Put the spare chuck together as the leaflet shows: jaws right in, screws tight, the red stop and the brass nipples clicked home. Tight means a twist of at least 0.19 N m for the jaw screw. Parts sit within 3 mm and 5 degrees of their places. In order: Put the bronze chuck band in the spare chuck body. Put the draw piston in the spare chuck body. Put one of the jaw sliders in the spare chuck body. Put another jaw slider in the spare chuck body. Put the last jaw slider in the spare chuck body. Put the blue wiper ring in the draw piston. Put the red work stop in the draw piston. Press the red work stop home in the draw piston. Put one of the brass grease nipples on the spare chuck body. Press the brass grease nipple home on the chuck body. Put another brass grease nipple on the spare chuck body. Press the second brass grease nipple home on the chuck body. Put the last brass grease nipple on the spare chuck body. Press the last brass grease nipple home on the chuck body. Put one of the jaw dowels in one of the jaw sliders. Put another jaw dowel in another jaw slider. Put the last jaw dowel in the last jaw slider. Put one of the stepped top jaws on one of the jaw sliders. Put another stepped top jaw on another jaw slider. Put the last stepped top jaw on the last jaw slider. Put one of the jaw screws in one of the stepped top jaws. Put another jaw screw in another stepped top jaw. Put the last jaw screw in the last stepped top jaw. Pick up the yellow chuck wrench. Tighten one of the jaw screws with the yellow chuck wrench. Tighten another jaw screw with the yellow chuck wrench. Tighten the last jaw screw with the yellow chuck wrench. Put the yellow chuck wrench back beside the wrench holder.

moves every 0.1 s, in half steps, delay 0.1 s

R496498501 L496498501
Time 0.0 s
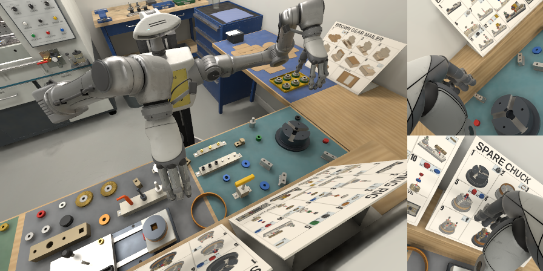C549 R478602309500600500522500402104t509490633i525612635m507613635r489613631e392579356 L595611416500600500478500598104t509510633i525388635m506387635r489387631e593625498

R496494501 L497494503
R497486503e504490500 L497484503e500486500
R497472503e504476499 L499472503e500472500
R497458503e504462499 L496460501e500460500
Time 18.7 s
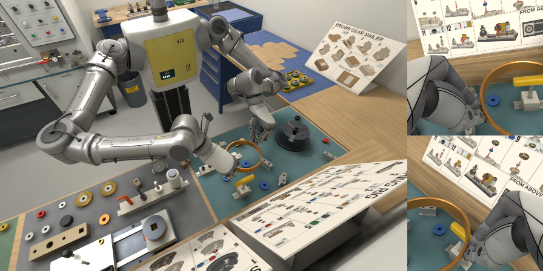C549 R515644336524594524572500431000t517542635i518555635m507547578r489543570e398596333 L542644363477594476428500569000t517456635i518445636m507453572r489455564e581640456

R576502559502498499500 L559502544t501486495i502513495m500499498e531484576
R576502559 L559504544t501489496i502511496m500499498e525484576
R574504560 L559504544t501491497i502508497m500500501e519484578
R573506558 L559506544498498501500t501488496i502511496r500500501e517484577
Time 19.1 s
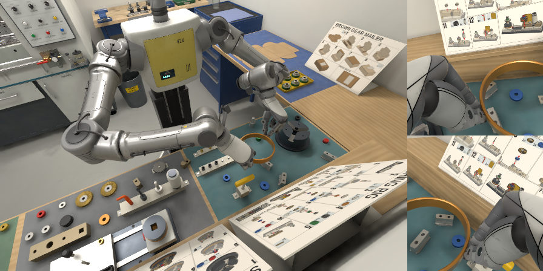C549 R530645345523594525572501431000t517542635i518555635m507547579r489544571e413598333 L556645373477594476428500569000t517456635i518444636m507451569r489454562e588637473

R573506558 L559508542t501487495i502513495m500500501r500499500
R573508558499498498500 L559508542t501487495m500500498r500500499
R571508558 L559508542t501487495
R571508558 L557508543t501487496r500500499
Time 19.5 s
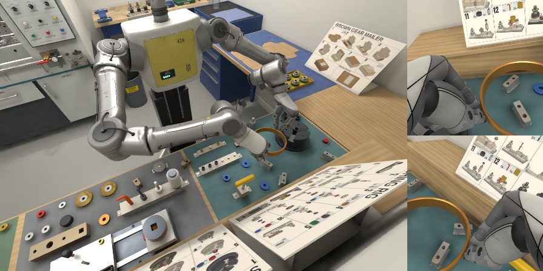C549 R544647354522594525573501431000t517542635i518555635m507547579r489544571e429599336 L570648382477594475427500568000t517456635i518444636m507452570r489454561e591633491

R571510558 L557510543t501487496m500499499
R571510556500498496500 L557510543t501487496
R571512556 L559512542t501487495
R571512556501498497500 L557512543t501487496i502512496
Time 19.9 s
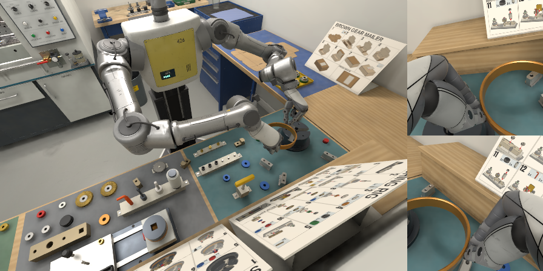C549 R558650363523594525573500432000t517542635i518555635m507547579r489544571e443601342 L584651392477594475427500568000t517456635i518444636m507451568r489454561e591628507

R571512558 L559514542500498500500t501487496i502513496
R571514558 L559514542t501488496i502512496
R569516557 L556514541t501492497i501508497m500501502r500500501e494474545
R569518557 L556516541t501492497m500501504r500501503e492476541
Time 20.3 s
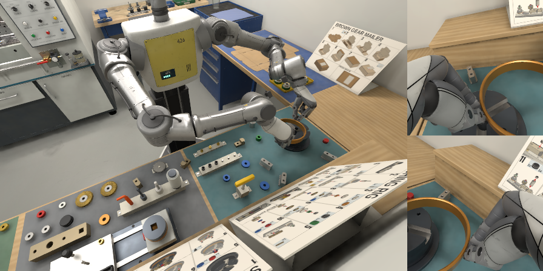C549 R570653371522594525573501432000t517542635i518555635m507547579r489544571e458602350 L596654400477594476426499568000t517456635i518444636m507451568r489454561e590622519

R564516555 L553516538t500498499i500501500m500501505r500502504e492482535
R551514545 L539516528i500499500m500501506r500502506e494490524
R534510534 L522512517m500501506r500501506
R517504521 L506502504497500499500t501492498i501504499
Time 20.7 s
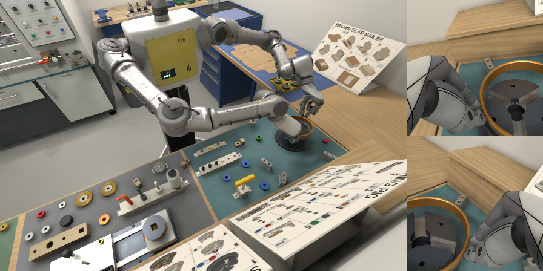C549 R584659381522594525574501432000t517542635i518555635m507547579r489544571e469603360 L609659409477594476426499568000t517458635i518445635m507453573r489456565e588617527

R506498515 L495496498t501495499i500501500m500500503
R502496512501498497500 Lt501494499i500502500r500500501
Lt502487496i502510496m500500498r500500498
hold
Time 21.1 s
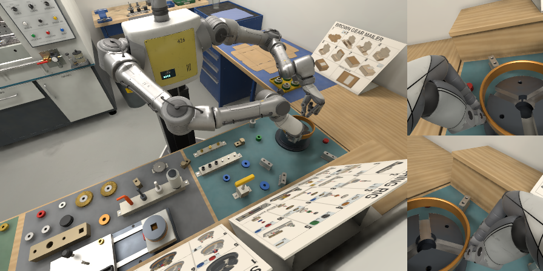C549 R586660382523594525574500432000t517542635i518555635m507547579r489544571e471604362 L611660411477594475426500567000t517457635i518444636m507453578r489456569e588617529

Lt501487496i502512496m500500497r500500497
Lt501487495i502513495m500500497r500500497
Lt501489496i502511496m500500497r500500497
Lt501491497i502509497m500500497r500499497
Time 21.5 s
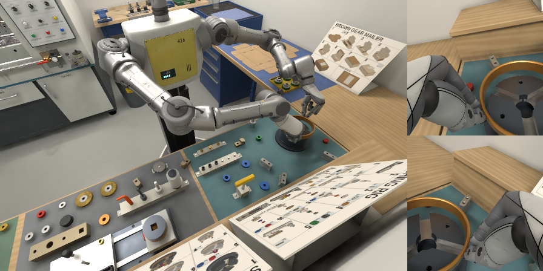C549 R586660382523594525574500433000t517542635i518555635m507547579r489544571e471604362 L611660411477594475426500567000t517455635i518444636m507453575r489456566e588617529

Lt501487496i502512496m500500497
Lt501487496r500499498
Lt501490497i502509497m500499498
Lt501493498i501505498m500499501r500500501
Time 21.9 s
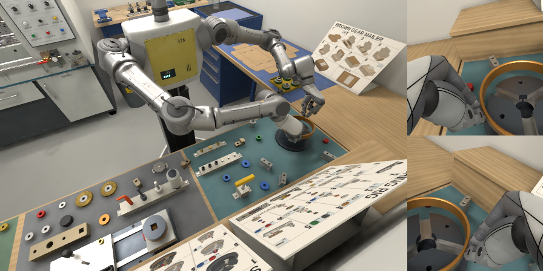C549 R586660382523594525574500433000t517542635i518555635m507547579r489544571e471604362 L611660411478594475426500567000t517456635i518445636m507453571r489455563e588617529

R501496513503500501500 L490498495501500502500t500496499i500502500m500500504r500501504
R500500511505500502500 L489500494501500504500t501497499i500501500m500501506r500501505
R500502511505500502500 L489502494502500506500t501493498i501504499m500501506r500501505
R500502511505498502500 L487500494502500506500t501490497i501509497m500500502r500500502
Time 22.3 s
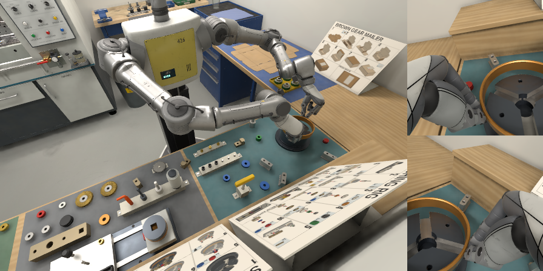C549 R586660382521594526574502432000t517542635i518555635m507547579r489544571e471604362 L611661411477594477426498567000t517456635i518444636m507453574r489456566e588617528

L488498496t501491497m500499498r500500499
R501496513 L490496495499502503500
R501498513502500499500 L490500495
R501504513 L490504495t501490497m500500499r500500498
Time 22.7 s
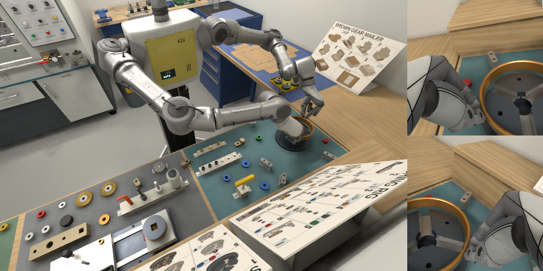C549 R585661382520594527574504433000t517542635i518555635m507547579r489544571e471605363 L611661411474594478426495567000t517456635i518444636m507453575r489456567e589616528

R502508512 L490508495
R502508512 L490508495t501490497m500500498r500499498
hold
R501498513
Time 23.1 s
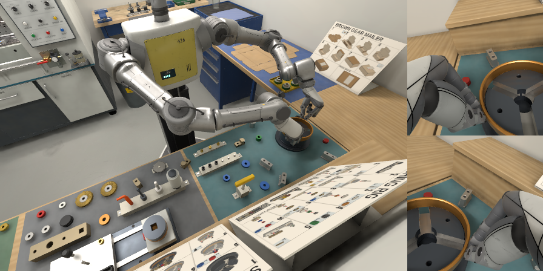C549 R585663382519594527574505432000t517542635i518555635m507547579r489544571e472606363 L611664411474594478426495567000t517456635i518444636m507452573r489455565e588618528

R501494513
hold
R502494512 L491496493
R502504512 L492504495
R502512512 L492512495
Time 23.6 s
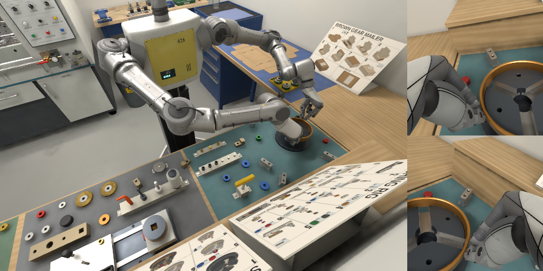C549 R585664382519594527574505432000t517542635i518555635m507547579r489544571e472606363 L611664411474594478426495567000t517456635i518444636m507452572r489455564e588618527

R502520512 L490520495
R502524512 L490524495
R501528513 L490526495
R501526513e512504515 L490526495
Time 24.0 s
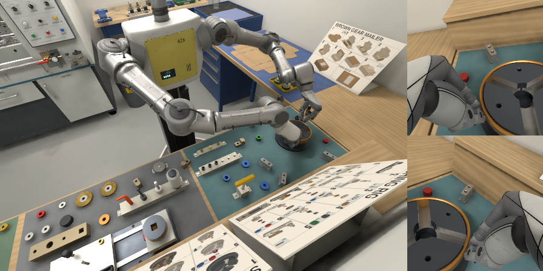C549 R585668382519594528574505432000t517542635i518555635m507547579r489544571e472608364 L611668411474594478426495567000t517456635i518444636m507452572r489455564e587621527

R502522512e514496514 L490524495
R502516510e513494512 L492518495497500499500
R496508506e506494504 L496510501
R490500497e499492496 L501500508
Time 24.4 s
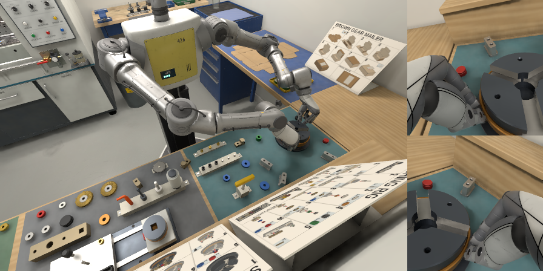C549 R585674382519594528574505433000t517542635i518555635m507547579r489544571e472608365 L611674411474594478426495567000t517456635i518444636m507452572r489455564e585625527

R484498491e495494491 L507498512500500500500t501491497m500500501r500500501
R484498487m499500501 L510496515t501492498i501507498
R488498492i500499500 Lt501492497i501508497r500501501
Rm500500501 L502498506t501492497
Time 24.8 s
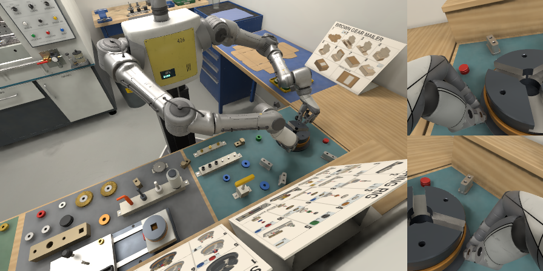C549 R583675381520594528574504433000t517542635i518555635m507547579r489544571e471607363 L612675413474594477426496567000t517455635i518444636m507452573r489455565e585624528

R496496500t501508498i501496499 Lt501496499i501503499m500500501r500501501
Rt502516495i502487495m500500496r500500497 Lt501497499i500499500m500501504r500501503
Rt502514496i502488496m500500496 Lm500501505r500500504
Rt501509497i501492497m500500496r500500497
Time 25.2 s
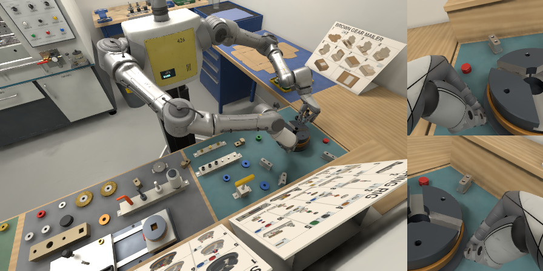C549 R583675380520594528574505433000t517544635i518556636m507547579r489544570e470607362 L613675413474594478426496567000t517458635i518446635m507453575r489456567e585623529

R496498500t501504499i501497499m500500497r500500497 L496496500m500500502r500500502
R493498498t501503499r500501498 L494496500m500499502r500501502
Rt501504498 L494496500
Lr500500501
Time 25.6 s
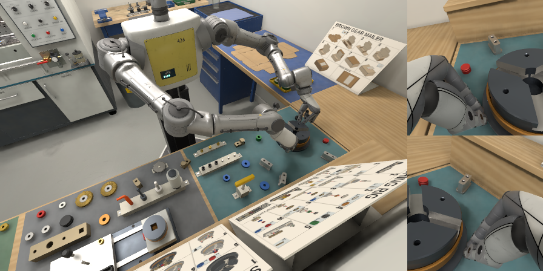C549 R583675380520594528574505433000t517544635i518557636m507547574r489544566e470607362 L613675413474594478426496567000t517458635i518446635m507453579r489457570e585623529

Rt501505498i501495498 Lt501496499i500498500
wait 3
Ri500496499 Lt501497499
Rt501504499
hold
Rt501504498 L496498501
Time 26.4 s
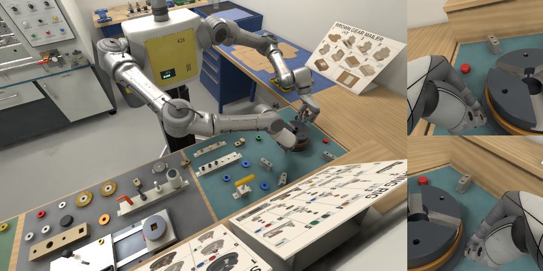C549 R582675380520594528574505433000t517544634i518557636m507547574r489545566e470607362 L612675413474594478426496567000t517459635i518446635m507453580r489457571e585623529

Lt501496499
hold
hold
Rt501504499
hold
hold
Lt501497499
Ri501497499
hold
Lt501496499
hold
hold
hold
Rt501503499
hold
hold
hold
hold
Lt501497499
hold
hold
Lt501496499r500500499
Lm500500499
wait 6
Lt501497499
R496494501i500498499 L498494501
R496480501t500497499i500503500m500500502r500499502 L498488501
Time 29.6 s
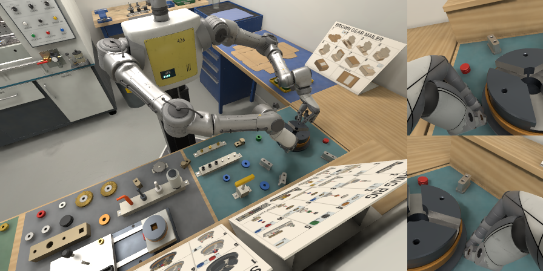C549 R582675380520594528574505433000t517544634i519557636m507547574r489545566e470607362 L612675413474594478426496567000t517459635i518446635m507453579r489457571e585623529

R496462501t498490500i498511501m500500504r500499504 L496478501t501496499
R496434501t498486500i498514500m500500506r500499505 L496472501
R490416495 L496468500
R473408474498504501500t499495500 L496466500500504500500t500500499i500495501
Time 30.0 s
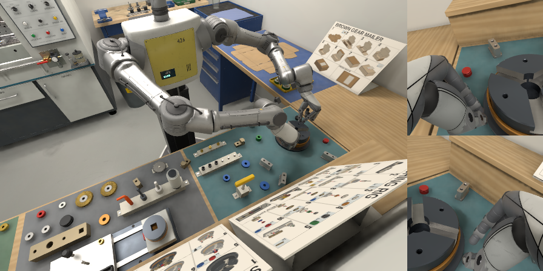C549 R582665380520594528574504433009t516533634i517568636m507547579r489543570e470602360 L612671413474594478426496567000t517459635i518446635m507453579r489457571e586621529

R452420454498506501500t500499500 L494466500502510499500t500499499i500495501m500500501r500500501
R435434437498508501500t500501500 L490470502501518497500t499503499i499491500
R425448428499510503500e436476450 L487474501501522497500t499506500i498487501
R420460426499510503500 L481476501503526497500t498509500i498488500
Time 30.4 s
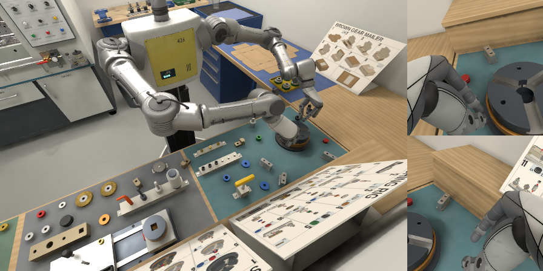C549 R573650370522594525570503429012t515531634i517571636m507547581r489543571e462592351 L611665413473594480432496573000t517460634i518441636m507453580r489457571e588615530

R416468425497512503500t500501500 L477476502503530497500t499510500i499489500
R413474424498512505500 L474478504502530495500t498510500i499490500
R412478427498512505500 L472480504502530495500
R408484428498512505500 L467482504503530497500t500503500
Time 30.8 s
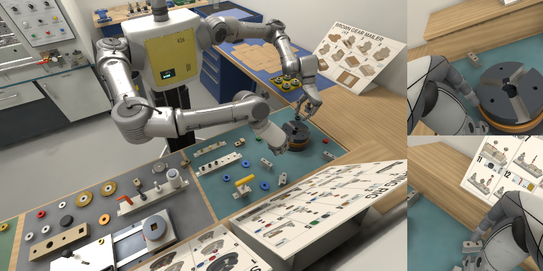C549 R556644354522595522564503423011t515532634i517571636m507547581r489543571e446587341 L607661414473596488448497586017t515473634i516426636m507452580r489457571e591606530

R406488429497512503500 L467484504501532497500
R406492429498514505500 L467484504500532496500
R405496431498514505500 L467486504500530496500
R402500435498514505500 L467486504500530496500
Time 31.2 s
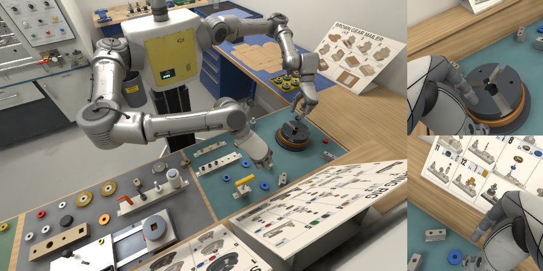C549 R540642341522596518558502418011t516532634i517571636m507547581r489543571e429583335 L602658415474596494466497594020t515474634i516424636m507452580r489457571e593598529

R400502435498514505500 L465488505500530496500
R399500438500514504500 L465488505500530496500
R398498440500514504500 L465490505500530496500
R399498444498514505500 L465490505500530496500
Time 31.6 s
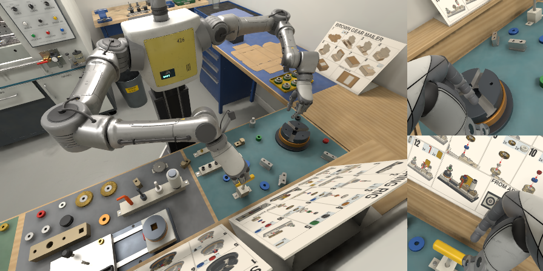C549 R520642328521597515549503413011t516532634i517571636m507547581r489543571e411581332 L595657416477597500487497599020t515474634i516424636m507452580r489457571e594594528

R398498447498516505500 L465490505500530496500
R397500449498516505500 L466492507500532496500t500499500
R396500452498514505500 L465492505499532496500
R394498453498514505500t500501500 L465494505499530496500
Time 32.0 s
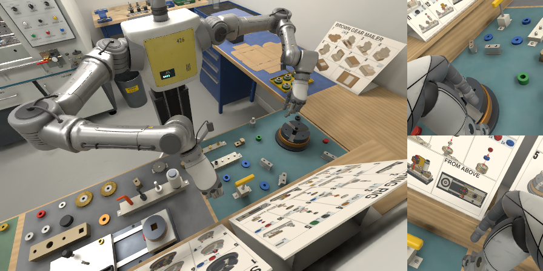C549 R500642316519597511539503408011t516532634i517571636m507547581r489543571e393578332 L589655416481598504509497600020t515474634i516424636m507452580r489457571e595592526

R393498455498516505500 L464494505499530496500
R393498460498516505500 L464494505499530496500
R391498462498516505500 L464494507499530496500
R390500465500516504500 L466494507499530496500
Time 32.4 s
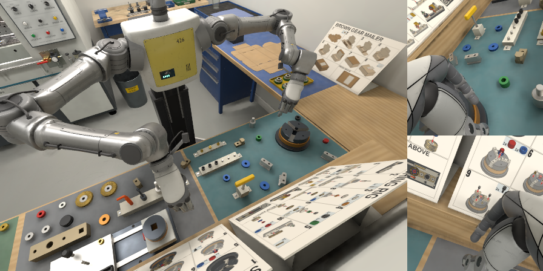C549 R475642305517598507528502404010t516533634i517571636m507547581r489543571e376575336 L581654417486599507533498594019t515473634i516424636m507452580r489457571e595593524

R389500467500516504500t500500501 L465494505499530496500
R388500470498516507500 L465496505499530496500
R387498473498518507500 L466496507497530497500
R388498476498518507500 L466498507497530497500
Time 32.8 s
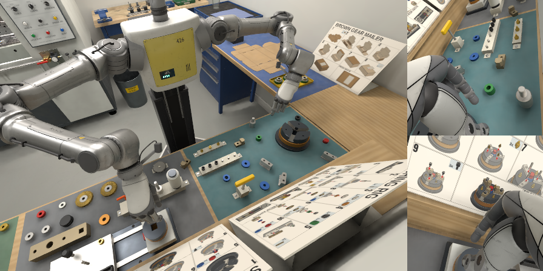C549 R456642299515599504518502402011t516532634i517571636m507547581r489543571e360572343 L575654418490599508550498587019t515473634i516424636m507452580r489457571e596595522

R388498481500516504500 L466498507497532497500
R387498483500516504500 L464498507497532497500
R385500486500518506500 L466498507497530499500
R385500490498518507500 L466500507497530499500
